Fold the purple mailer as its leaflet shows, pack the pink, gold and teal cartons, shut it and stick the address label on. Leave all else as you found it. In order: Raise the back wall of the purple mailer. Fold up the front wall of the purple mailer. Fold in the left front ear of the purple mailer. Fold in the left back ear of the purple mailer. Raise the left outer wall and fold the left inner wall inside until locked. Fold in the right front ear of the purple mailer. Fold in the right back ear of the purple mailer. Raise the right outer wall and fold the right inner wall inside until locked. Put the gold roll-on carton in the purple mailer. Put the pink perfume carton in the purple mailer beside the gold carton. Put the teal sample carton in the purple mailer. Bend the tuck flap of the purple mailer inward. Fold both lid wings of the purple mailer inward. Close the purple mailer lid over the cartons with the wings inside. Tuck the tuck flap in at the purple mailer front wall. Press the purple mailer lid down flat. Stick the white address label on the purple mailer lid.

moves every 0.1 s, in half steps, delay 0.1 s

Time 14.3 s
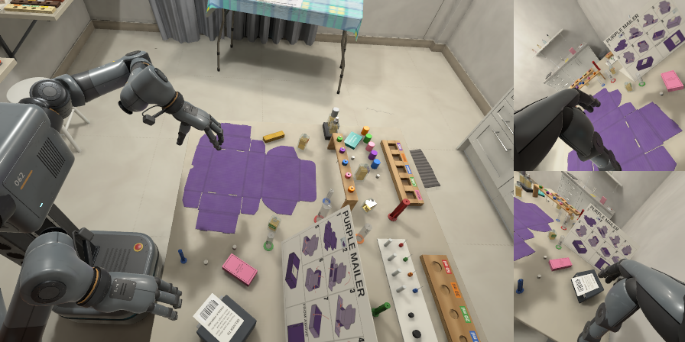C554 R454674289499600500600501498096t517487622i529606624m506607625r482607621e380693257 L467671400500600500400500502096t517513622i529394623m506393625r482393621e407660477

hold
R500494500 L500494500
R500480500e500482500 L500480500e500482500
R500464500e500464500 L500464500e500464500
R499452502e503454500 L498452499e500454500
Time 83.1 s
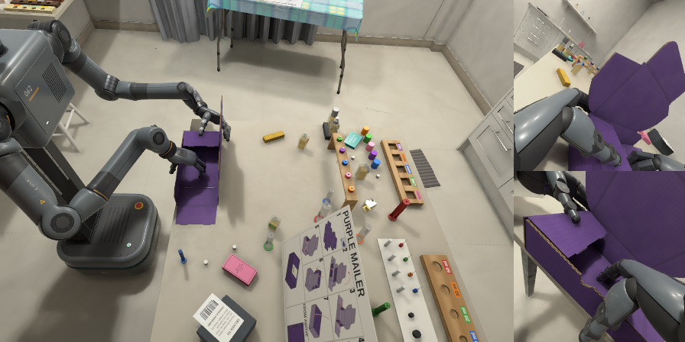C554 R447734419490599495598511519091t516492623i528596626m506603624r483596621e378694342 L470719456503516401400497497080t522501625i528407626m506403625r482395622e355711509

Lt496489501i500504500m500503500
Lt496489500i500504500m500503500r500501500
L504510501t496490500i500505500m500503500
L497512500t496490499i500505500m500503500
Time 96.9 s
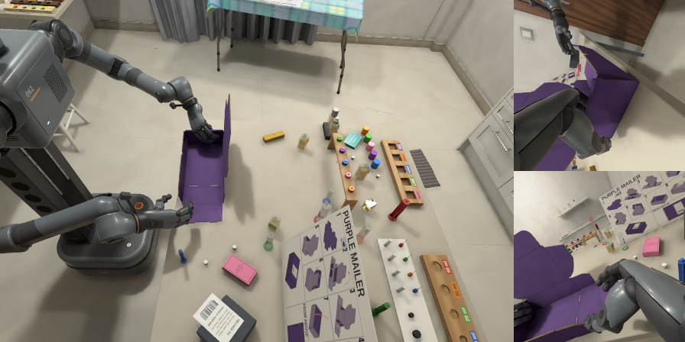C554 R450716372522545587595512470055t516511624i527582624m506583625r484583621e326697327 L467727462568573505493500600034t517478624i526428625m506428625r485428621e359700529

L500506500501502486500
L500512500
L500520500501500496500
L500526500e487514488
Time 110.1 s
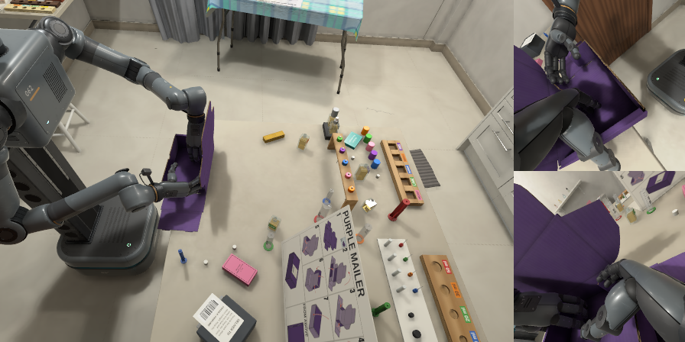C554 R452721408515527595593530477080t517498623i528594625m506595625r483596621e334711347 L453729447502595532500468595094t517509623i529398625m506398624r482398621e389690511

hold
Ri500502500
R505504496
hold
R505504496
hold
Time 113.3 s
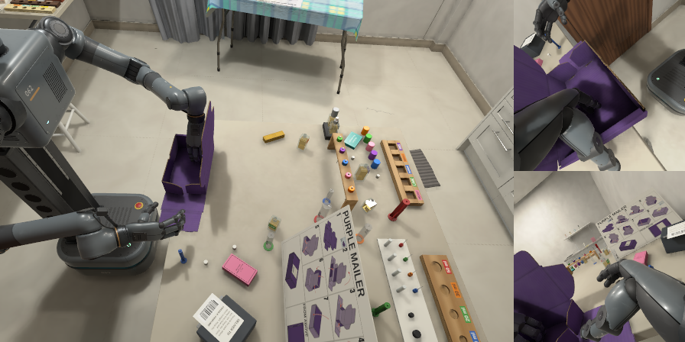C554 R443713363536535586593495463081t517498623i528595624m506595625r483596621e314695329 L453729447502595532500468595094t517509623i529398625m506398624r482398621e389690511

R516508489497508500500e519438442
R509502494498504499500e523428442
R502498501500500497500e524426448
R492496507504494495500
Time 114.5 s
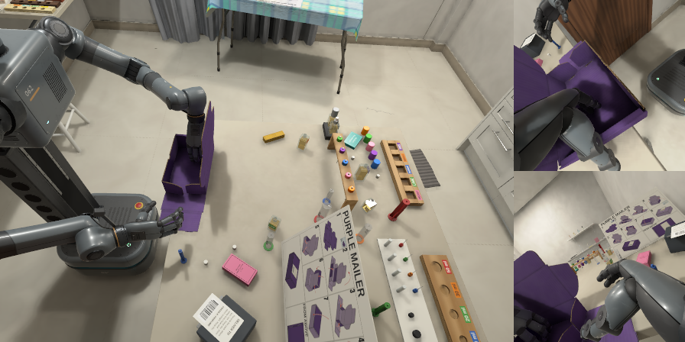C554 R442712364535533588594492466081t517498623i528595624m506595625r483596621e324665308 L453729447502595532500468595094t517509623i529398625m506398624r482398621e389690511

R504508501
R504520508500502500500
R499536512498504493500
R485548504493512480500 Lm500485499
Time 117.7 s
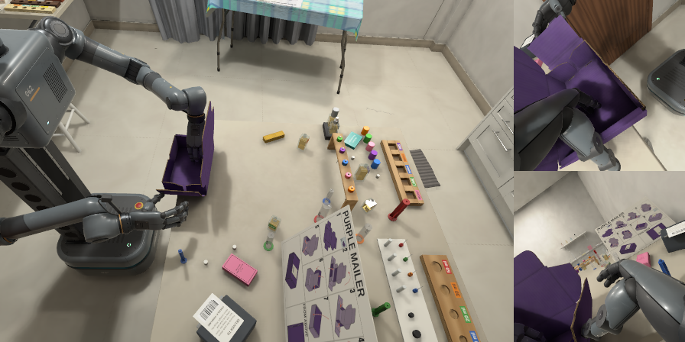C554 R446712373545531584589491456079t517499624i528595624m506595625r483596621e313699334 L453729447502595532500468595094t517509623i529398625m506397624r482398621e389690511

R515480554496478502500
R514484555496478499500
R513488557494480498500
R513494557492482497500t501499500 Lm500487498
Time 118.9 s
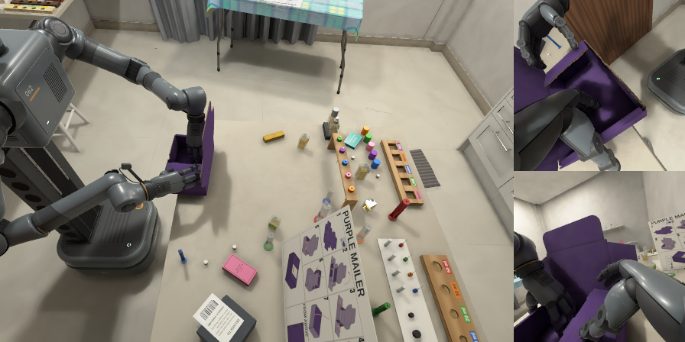C554 R450713403525555580595471491082t519497623i528595624m506595625r483596621e333702332 L453729447503595532500468595094t517509623i529398625m506397624r482398621e389690511

R506510505479494512500i500498500r500498500
R506514505470490517500t498509501i499494501m500498500r500498500
R506514505464488521500t499515501i499490501m500496500r500498500
R508512503471490519500t499522500i499487501m500493500 Lm500488499
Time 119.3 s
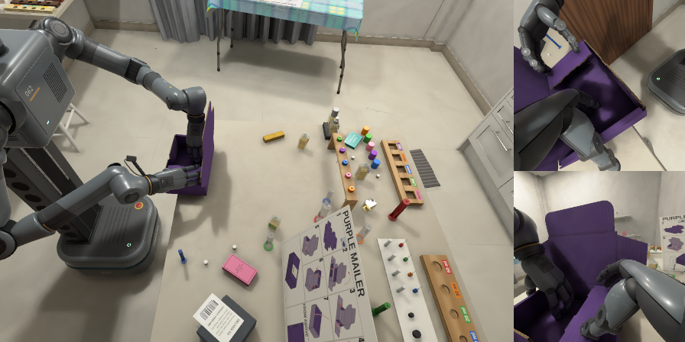C554 R450715404514572568598480501074t518502624i528591625m506594625r483594621e339702331 L453729447503595532500468595094t517509623i529398625m506397625r482398621e389690511

R504512501480494513500t499496500i500502500m500499500
R503512500t499489499
R503508500r500498501
Rt500494499
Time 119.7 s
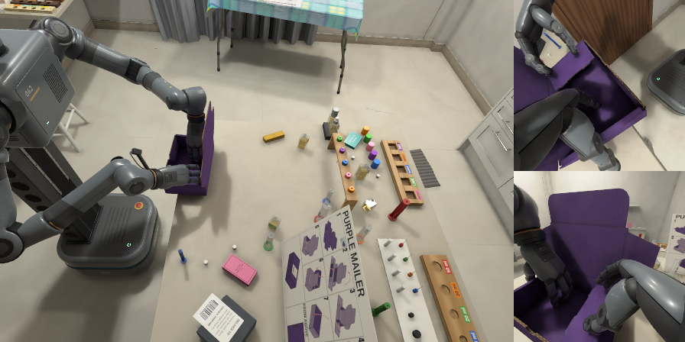C554 R450716404507580559599487507070t517505624i528590625m506592625r483594620e347698329 L453729447503595532500468595094t517509623i529398625m506397625r482398621e389690511

hold
R503508500498498503500
R502508501488494503500r500498500 Lm500488498
R501508506476490502500t500501500i500501500r500497500
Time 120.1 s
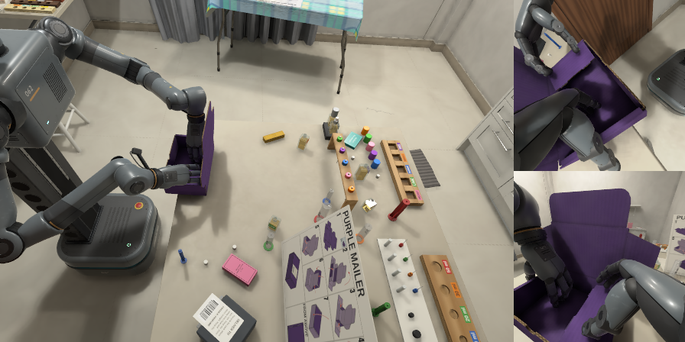C554 R450716404506581558599487507074t517501624i528591625m506592625r483593621e347698328 L453729447503595532500468595094t517509623i529398625m506397625r482398621e389690511

R500508507466484499500t500507501i500498500m500498500r500498500
R498508509457480498500t501514500i500494500m500496499r500497500 Lm500489499
R498508509453480500500t501522499i499488500m500493499
R500506507451480499500t501528497i499485500m500491499r500498500
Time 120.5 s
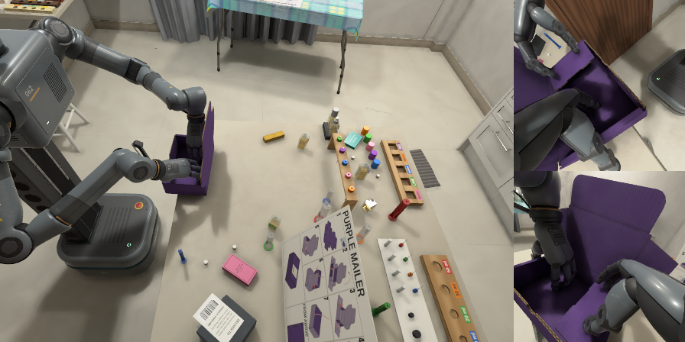C554 R449717405501594533597490523063t518509624i527588625m506590624r483591621e356694326 L453729447503595532500468595094t517509623i529398625m506398624r482398621e389690511

R500506507452478497500t499490500i500504500m500501501
R500506507457476498500t498480500i501508500m500503501r500499500
R502506504463472500500t498472500r500499500
R501508498470466503500t498485499i500498500m500497500r501494500
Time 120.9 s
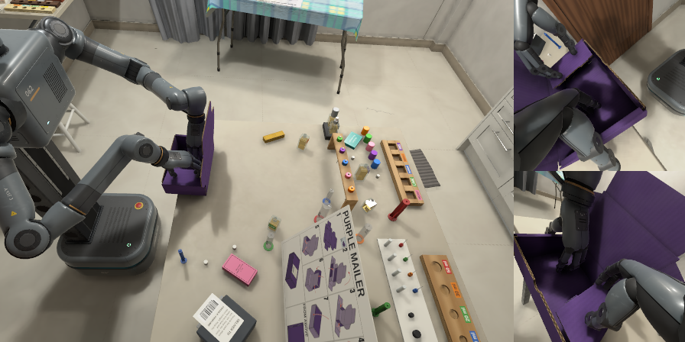C554 R449718405500600499591500541061t517510624i527587625m506588625r484590621e369688327 L453729447503595532500468595094t517509623i529398625m506397624r482398621e389690511

R506504492484460508500t499489498i500500499m500500499r500498500
R508502486495454514500t500502500i500499500m500499500r500498500
R510500483497450518500t501514501i500497500m500497500
R512500484500450517500t502527500i499490500m500493500
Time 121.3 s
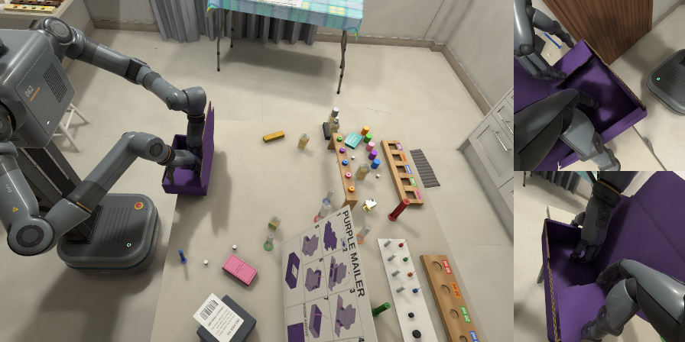C554 R450718403496599487573511567071t516500623i527587625m506588624r484587621e375682326 L453729447503595532500468595094t517509623i529398625m506398624r482398621e389690511

R512500484502450514500t502537496i499483499m500489499
R512504484504450508500t500496500i500503500m500500501
R515506484507450500500m500504501
R515508484512450497500t499484501i501507500m500501501r500495500
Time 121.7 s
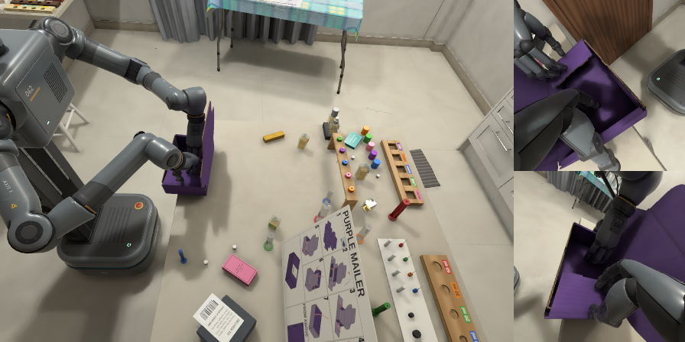C554 R451717400494599487542514590041t517523623i526578625m506581624r484587621e380676325 L453729447503595532500468595094t517509623i529398625m506397624r482398621e389690511

R515510486515454494500t500492500i500505500m500504501r500499500
R513512490520460490500t500498500i500501500r500499500
R509516492529470481500t500498500i500501500m500504501
R506518492533478479500i500499500r500499500
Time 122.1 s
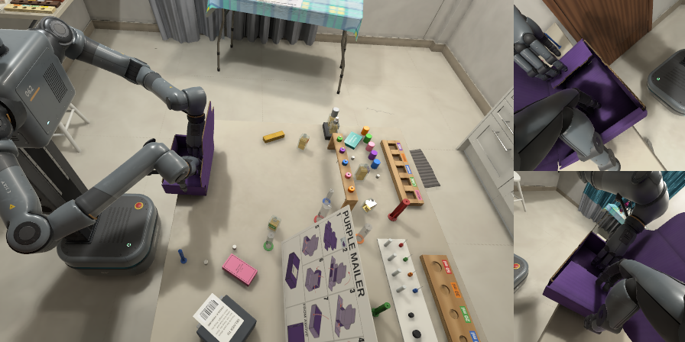C554 R454718398504600500512499599059t517509624i527585625m506584625r484585621e380676325 L453729447503595532500468595094t517509623i529398625m506398624r482398621e389690511

R502514494530484483500
R502512497521490488500t500501500i500498500m500499500
hold
R503506500501500498500i500497500m500498500
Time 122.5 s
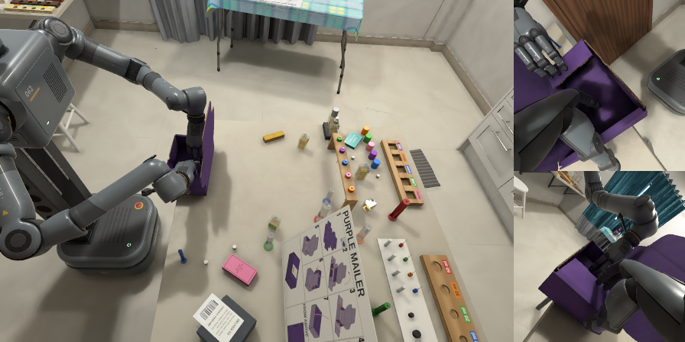C554 R454720397514597521500479598060t517509624i527585625m506586625r484584621e373680324 L453729447503595532500468595094t517509623i529398625m506398624r482398621e389690511

Ri500497499m500499499
hold
R504508501497500500500t500502500i500497500m500498500r500498500
R504512501492502501500t500506500m500498500
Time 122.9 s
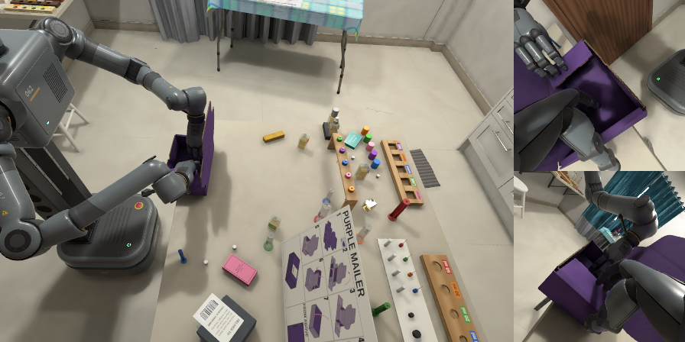C554 R454720398515597521500479598058t517510624i527585624m506584624r484584621e372681324 L453729447503595532500468595094t517509623i529398625m506398624r482398621e389690511

R503520502483504502500t501515498i499491500m500495499r500495500
R504532505474504501500t502528495i499483499m500491499
R505540506470504500500t502528494i498481498m500490499r501494500 Lm500489500
R505540506472504501500t502524493i499481497m500490498r501494500
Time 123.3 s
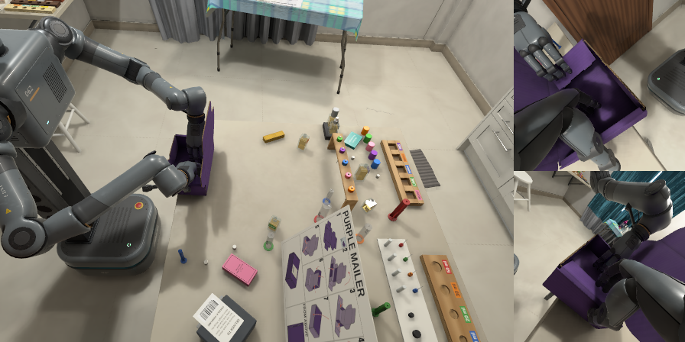C554 R454724398514598510502490599041t518522623i527581625m506579624r484580621e375680324 L453729447503595532500468595094t517509623i529398625m506398624r482398621e389690511

R502538507479504502500t501516495m500494499
R502538507t502521493i499487497m500491499r501492500
R501534506503500500500t503522493i499489498m500492499r501492500 Lm500488498
R502528501510498500500t503524491i499487497m500492499r501493500 L500516503505500504500
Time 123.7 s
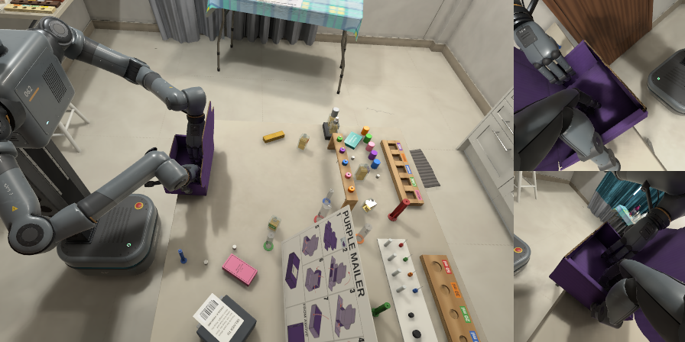C554 R455729397514599495505505600019t517532621i525566622m506569623r485573621e378680326 L453729446503595532500468595094t517509623i529398625m506399626r482398621e389690511

R501524498513498502500t503526490i499487497r500496500
R501524496513498502500t504527489i499486496m500494498r500498500 Lm500489498
R501522496513496502500t504527489
R500520493516496502500
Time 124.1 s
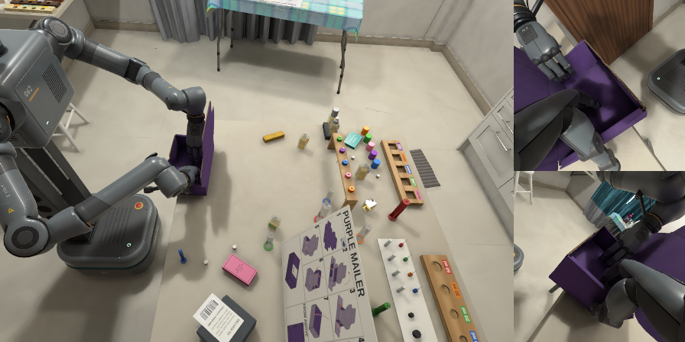C554 R455730397515599505503494600017t517533621i525566623m506566623r486566621e375681325 L453729447503595532500468595094t517509623i529398625m506397625r482398621e389690511

R500518490518498503500t504527488i499484495m500493497 L500516500
R501516488518498503500
R502514491516496502500t504525490i499482494m500491497r501493498 Lm500491499
R502514491513498500500
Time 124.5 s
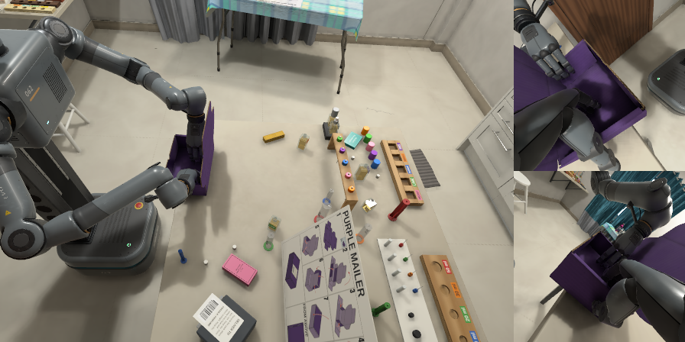C554 R455730396514597518501482598015t517536619i525568624m506568624r486567621e372682325 L453729447502595532500468595095t517509623i529398625m506396624r482398621e389690511

R502512491510498500500t504522491i498480493
R500512493504500501500 L500516497
hold
R501512496t504523490i498478493m500487496r501493498 Lm500492500
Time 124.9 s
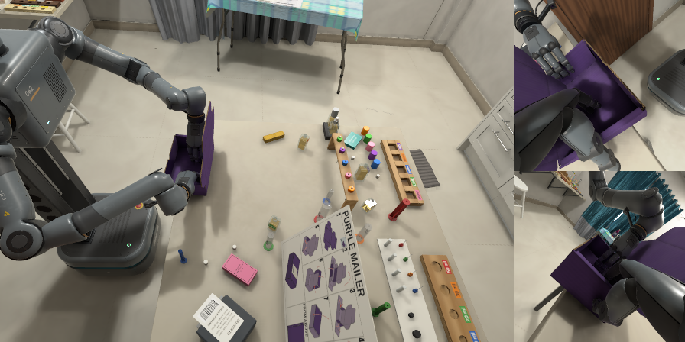C554 R455730395515596524500476597011t517539619i525566623m506566624r486566621e371684325 L453729447502595532500468595094t517509623i529398625m506397624r482398621e389690511

Lm500491500
hold
R501512498t504524489i498481493m500489496r500495498 L499514502
R500508500502500501500
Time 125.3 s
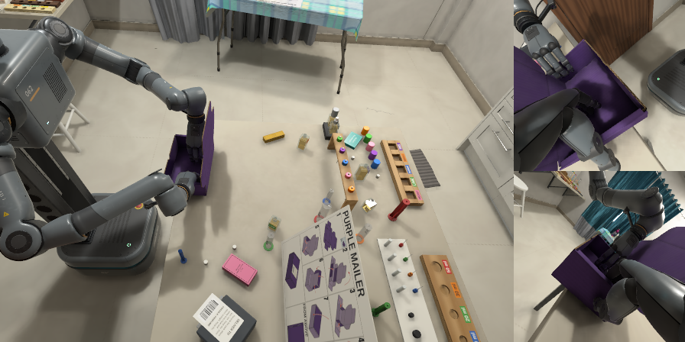C554 R454730395515596524500476597003t517542619i525561623m506562623r486563620e370684325 L453729446502595532500468595094t517509623i529398625m506399624r482398621e389690511

R501506498510500500500
R501502498517500500500
R501502498
R503502500504500501500
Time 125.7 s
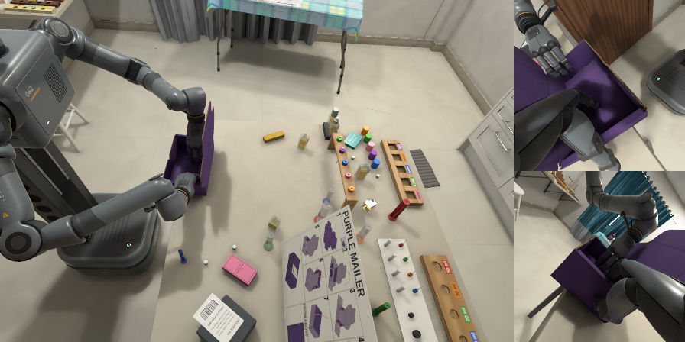C554 R454730394515594531500469595003t516542619i525561623m506562624r486563620e369685325 L453729446502595532500468595094t517509623i529398625m506398625r482398621e389690511

Lm500489499
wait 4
R500502503i499482492m500489495
hold
Lm500489499
hold
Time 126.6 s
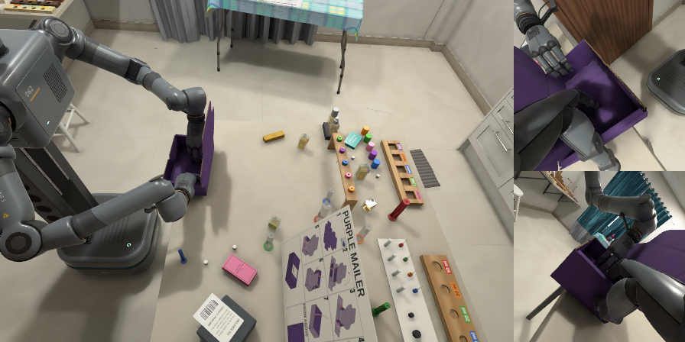C554 R454730395515594531500469595003t516542619i525561623m506561624r486563620e369685325 L453729446502595532500468595094t517509623i529398625m506398625r482398621e389690511

R500502503
hold
L499506502
L500490500
L502462497m500489499
L504428495503498500500t500499500
R503500502 L499412502500498500500i500501500m500508501r500501500
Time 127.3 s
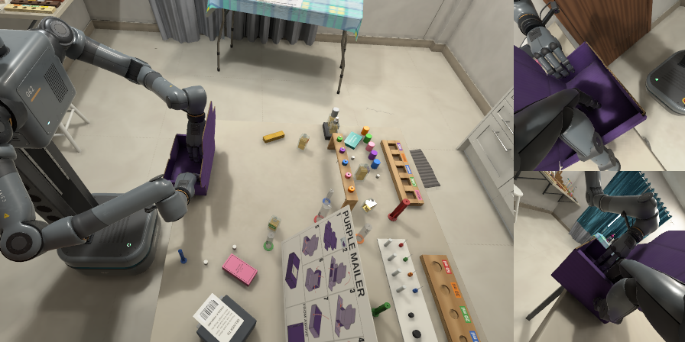C554 R454730395514594531500468595003t517542619i525561623m506561623r486563620e369686325 L453726446501594533500467594096t517509623i529398625m506388624r482398621e390689511

R510502507 L494414515494498501500i500502500m500510501
R520502513 L485430534487498500500t500497501i500504500m500509501r500504500
R530502520500498500500 L474448555479498502500t500497500m500505500
R536502525 L465464571472498501500t500494500i500504500m500505500r500504500
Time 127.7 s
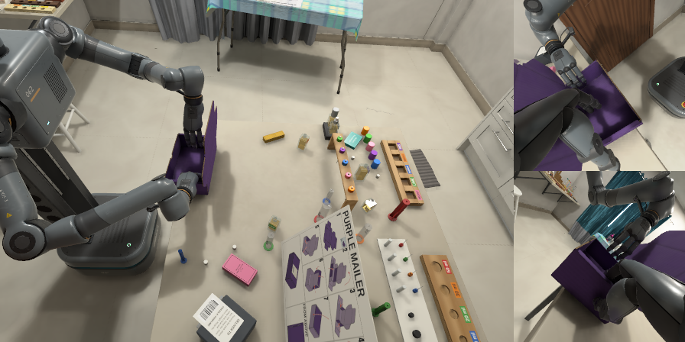C554 R457730396514594531500468595003t517542619i525561623m506561623r486563620e371686327 L451708449501596529499471596092t517507623i528401625m506396625r483399621e392685514

R541502525501498498500 L460472577468496499500i500504500m500505500r500504500
R542502527501498498500 L461478579471490499500t499495500i500504500m500505500r500504500
R542502527500498500500t504522490i498481492m500489495r500496499 L467482575476480499500t499496500i500503500m500505500r500504500e422530541
R542502524500498500500 L475486571480468497500t500496500i500503500m500505500r500504500
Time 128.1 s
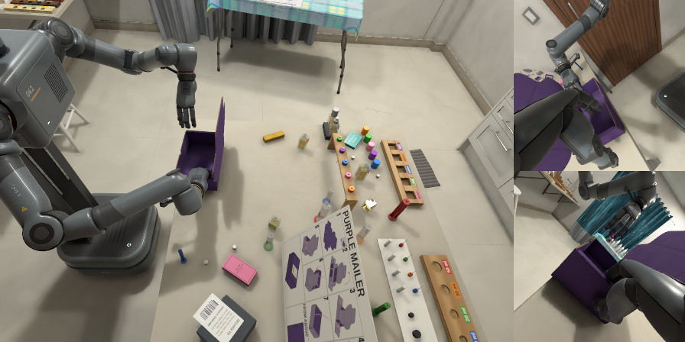C554 R465730402514594532498468595003t517542619i525561623m506561623r486563620e380686333 L443701465502600508495492600081t517501623i528406625m506402625r483405621e378690527

R539502521 L481490566485456496500t500497500i500503500m500505500r500504500
R531502518501498498500 L485492564490448497500t500497500i500503500m500505500r500504500
R522502514 L486492562491446496500i500499500m500500499r500504500
R513504510496500499500 L489492562491446496500t500487500i500505500m500503500
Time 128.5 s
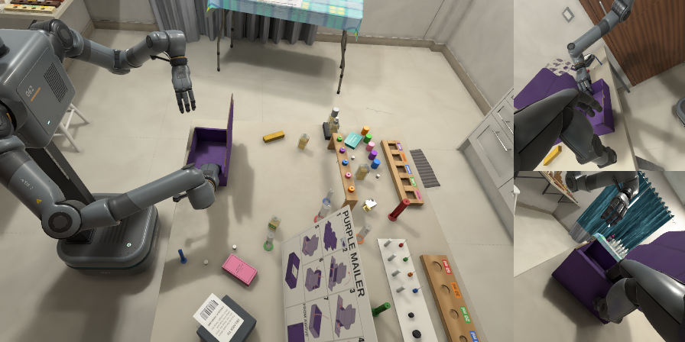C554 R473730406513594532497468595003t517542620i525561624m506561624r486562620e388685341 L439698479504600496465505593072t517497624i528409625m506408625r483409621e361696533

R506506505486502499500 L489490562492446497500t500497500i500502500m500503500e431522499
R502510507474504498500t504519492i499482493r500496499 L487490560492446497500i500503500m500505501r500502500
R502516511463504500500t503516493i499484493m500490495r500497500 L488492556491448496500t500498500i500501500m500502500
R500520513463504500500t501508497i499492497m500496498r500499500e519478502 L493496547494458495500t500492500i500503500m500502500
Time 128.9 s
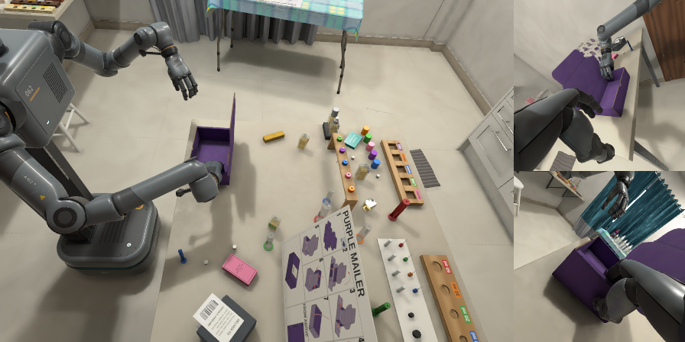C554 R475730408514597522497478598003t517542620i525561623m506561623r486562620e390683342 L436696492510599492431513571063t517491624i527412625m506411625r484412621e346700534

R500522510468504499500t500501499i500501500m500501500r500501500 L498500533497472498500t500499500i500499500
R501520506480504497500t500501499i500503501m500503501r500503500 L501500518497484500500t500504500i500501500
R500510503492502494500i500502501m500502501 Lm500501500
R498496499499500492500t500501499i500501500m500502500r500503500
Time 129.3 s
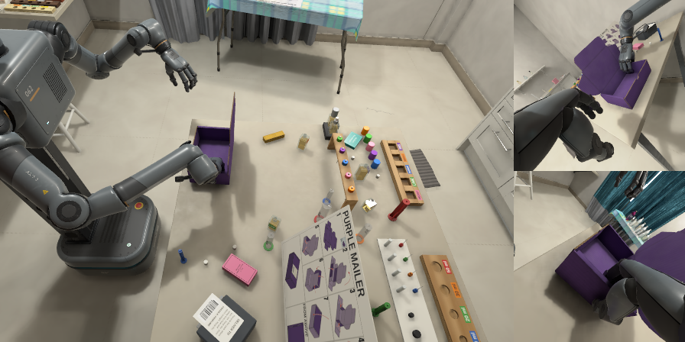C554 R475732409515599500500500600007t517539620i525562623m506562623r486562620e394679342 L435695500514599490416517552060t517489624i527413625m506413625r484413621e338703532

R497492498502498491500i500501500m500501500
R498492499501500488500t500497500i500505500m500505500r500504500 L498500499
R500496500502500484500t500499500i500503500m500502500r500501500
R500498500502500474500t500491502i501506500m500504500r500504500
